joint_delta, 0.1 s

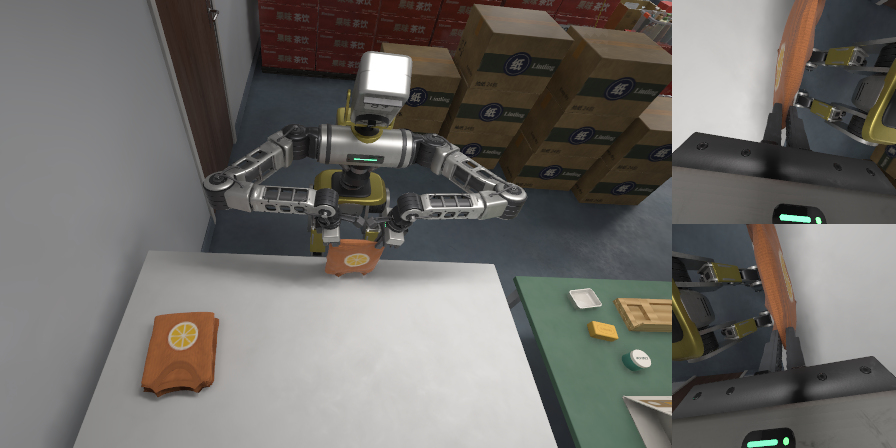R joints 91 42 -82 125 103 -85 -6, 316 -84 1014, -10 21 -97, 99 0 -11, 8. L joints 99 37 -91 123 105 -78 -4, 317 55 1013, -10 -21 -97, -100 0 10, 8. Torso joints 424. Base. Camera 938 -182 1892, -62 9 -78, 2 99 10

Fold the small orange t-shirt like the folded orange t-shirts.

R476488485444482503453499 L470490488438493499446497
